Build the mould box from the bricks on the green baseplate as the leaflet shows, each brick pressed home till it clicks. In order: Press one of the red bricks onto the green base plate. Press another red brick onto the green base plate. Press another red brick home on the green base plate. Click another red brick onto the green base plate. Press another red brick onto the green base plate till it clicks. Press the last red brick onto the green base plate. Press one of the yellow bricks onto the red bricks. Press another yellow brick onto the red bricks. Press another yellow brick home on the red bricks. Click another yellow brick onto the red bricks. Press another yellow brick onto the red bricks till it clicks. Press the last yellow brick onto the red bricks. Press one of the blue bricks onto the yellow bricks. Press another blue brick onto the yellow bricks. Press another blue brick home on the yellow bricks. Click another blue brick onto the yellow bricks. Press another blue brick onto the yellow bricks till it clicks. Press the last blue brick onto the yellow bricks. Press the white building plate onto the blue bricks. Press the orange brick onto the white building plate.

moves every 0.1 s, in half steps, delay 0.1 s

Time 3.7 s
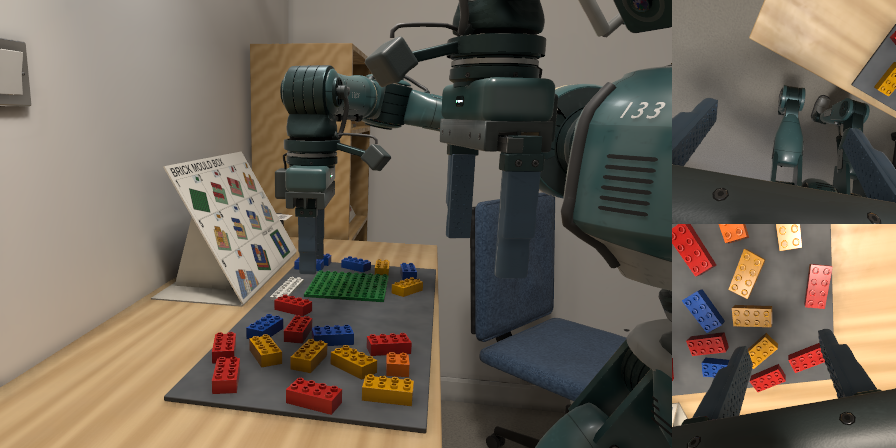C511 R489546422500600500487500401054e516490493 L525522357499600500492500600110e569480297

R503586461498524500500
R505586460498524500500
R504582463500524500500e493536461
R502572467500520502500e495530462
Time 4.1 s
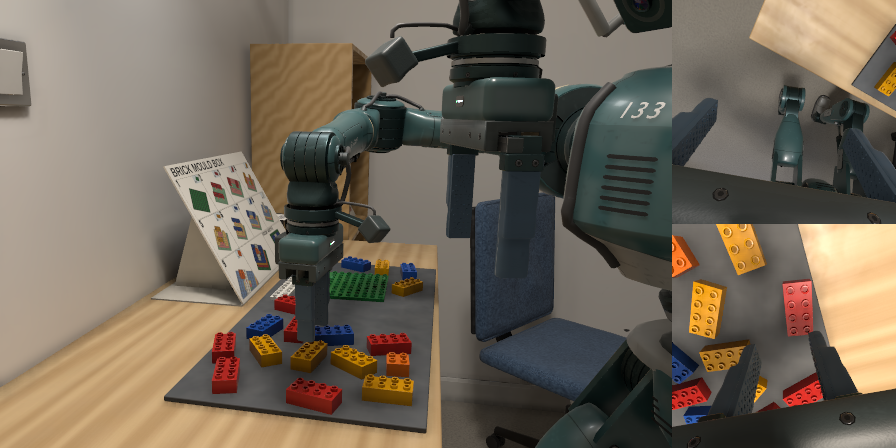C511 R490565413501600500469500405043e514500485 L525522357499600500492500600110e569480297

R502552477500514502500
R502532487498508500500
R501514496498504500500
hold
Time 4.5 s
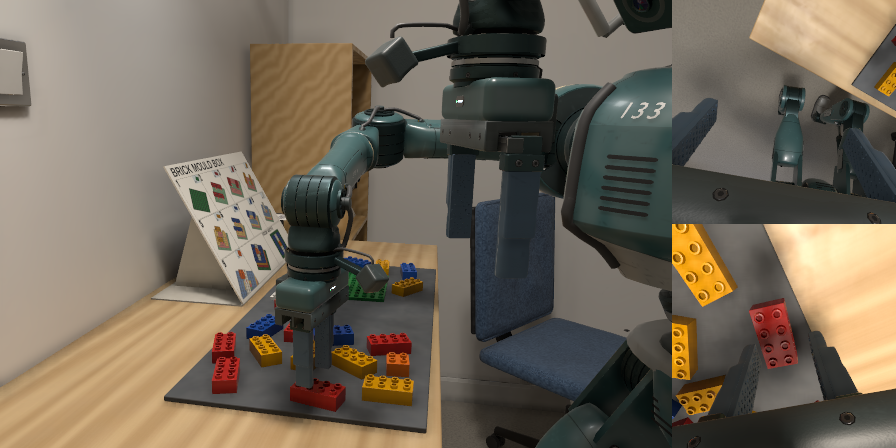C511 R490576409500600500460500408043e513505479 L525522357499600500492500600110e569480297

R500500500
hold
R500498500
R503492504
R506486509
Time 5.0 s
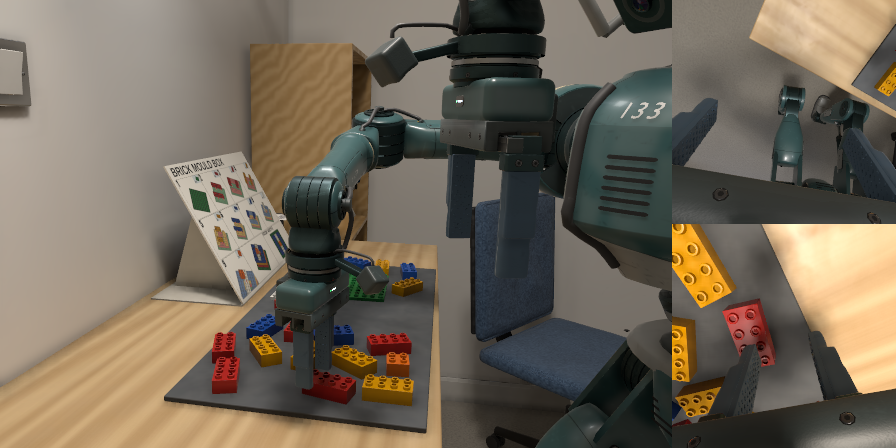C511 R490575409500600500460500408043e513506479 L525522357499600500492500600110e569480297

R516490522
R522498533
R519508527
R511514514
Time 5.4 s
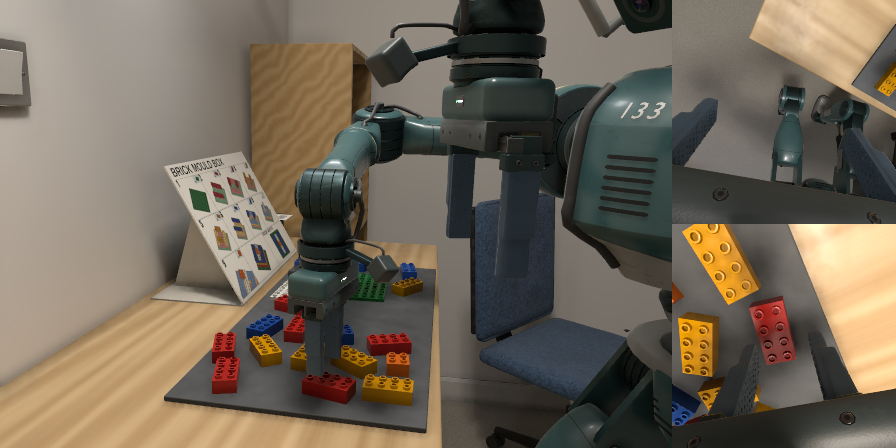C511 R494574414500600500460499408043e514504484 L525522357499600500492499600110e569480297

R505510505
hold
R500500500
hold
R500502500
R500508500500502500500
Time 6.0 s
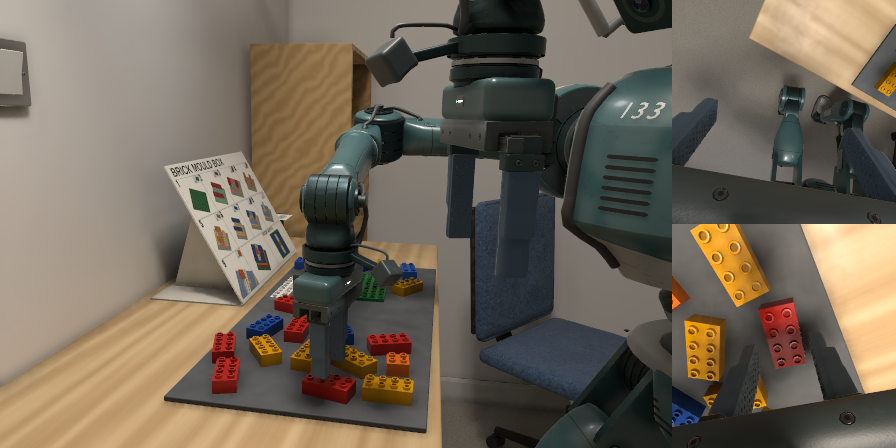C511 R495576415500600500460500408043e514505486 L525522357499600500492499600110e569480297

R500516500
R500524500
R500526500
R500522500
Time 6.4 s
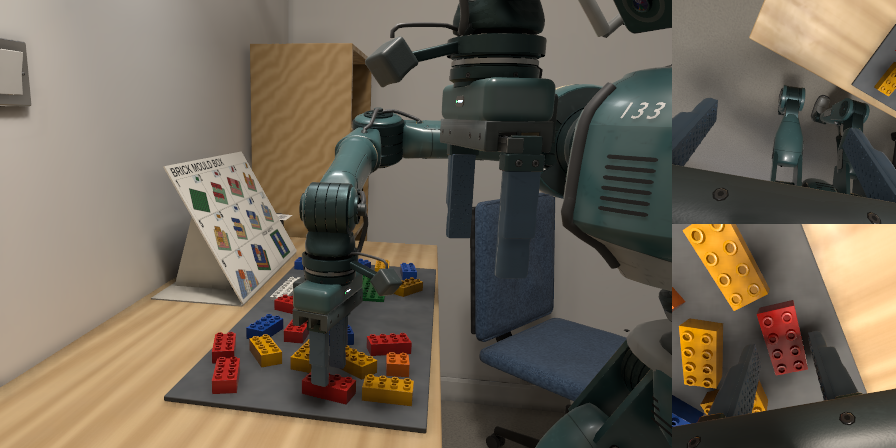C511 R495579415500600500459500409043e514507486 L525522357499600500492499600110e569480297

R500514500
R500506500
hold
R500500500502500500460
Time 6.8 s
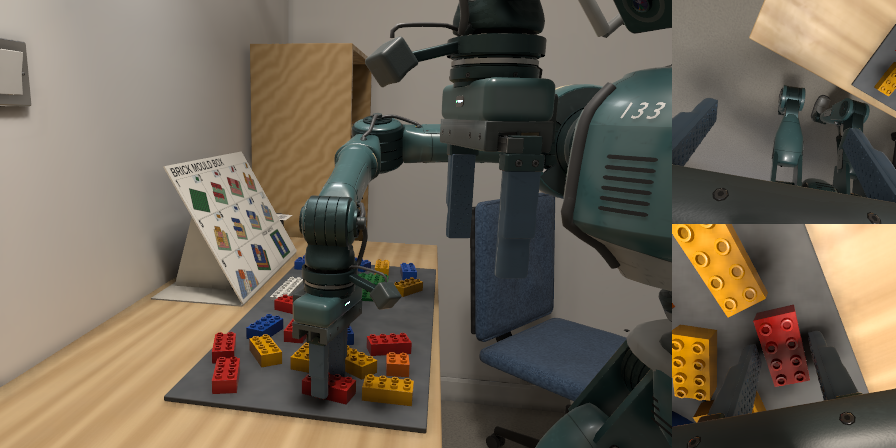C511 R495582415500600500459500409043e514508486 L525522357499600500492500600110e569480297

R500500500502500500460
R500500500500500500460
R500500500500500500466
hold
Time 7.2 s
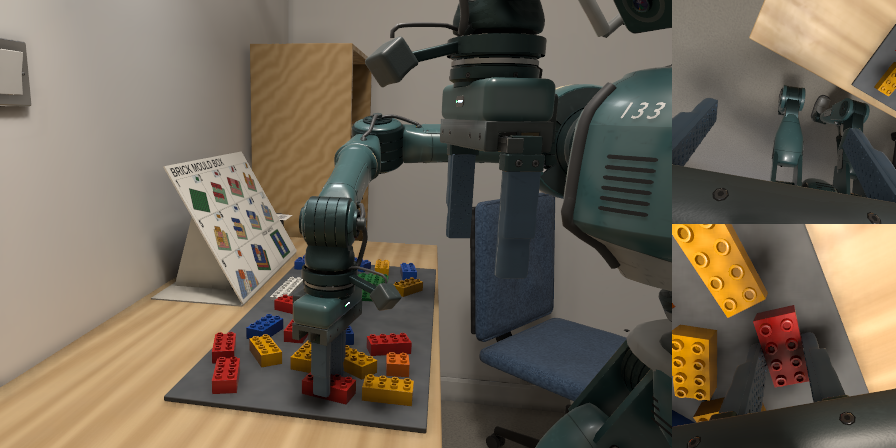C511 R495583415500600500459500409031e514508485 L525522357499600500492499600110e569480297

hold
R500498500
R500484500
R501468504500502500500
R504450524500512500500
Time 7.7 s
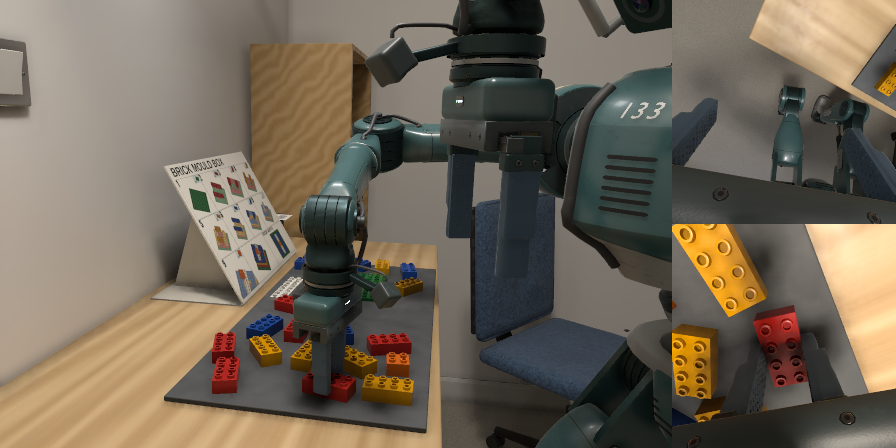C511 R495581415500600501459501409030e514508485 L525522357499600500492500600110e569480297

R508442547500524500500
R513454575500532500500
R519476594500536498500
R522488602500536498500e535484595
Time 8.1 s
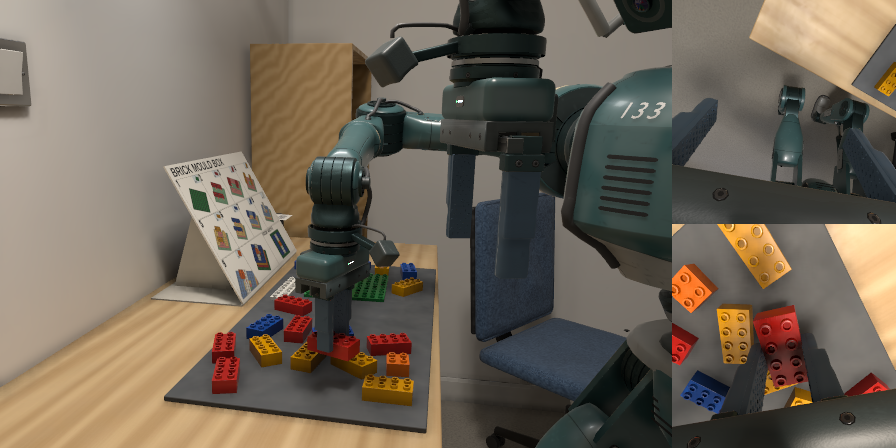C511 R497570428500600500442500419030e518501502 L525522357499600501492499600110e569480297

R522494602502536500500e543484594
R520500604502538500500
R520502604502536500500
R520504604500536500500
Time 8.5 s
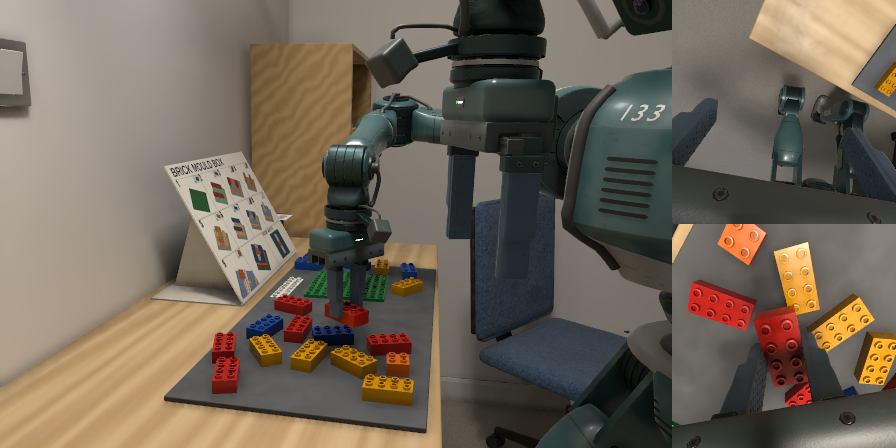C511 R501569448500600500423500436030e525499518 L525522357499600501492499600110e569480297

R520506602500538500500
R520508602502536498500
R522508602502536498500e576504564
R520508602502538500500
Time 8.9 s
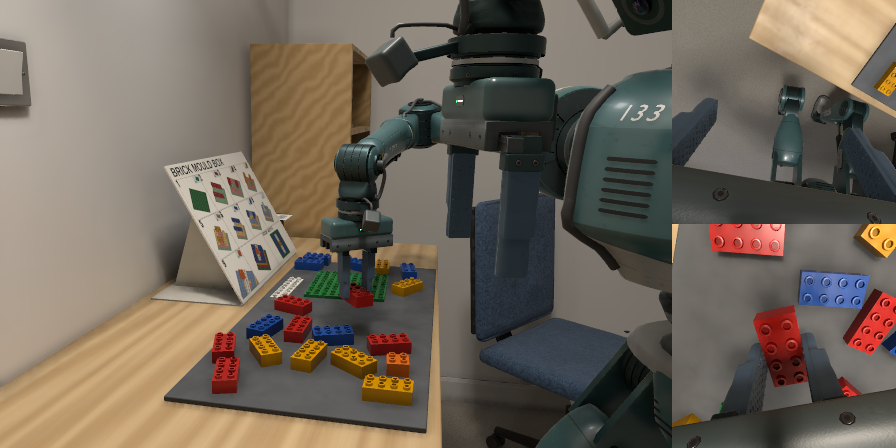C511 R505570472500600500409500460030e541501536 L525522357499600501492499600110e569480297

R520510600500536500500
R522514602500536500500
R520514602502536500500
R519514598502536500500
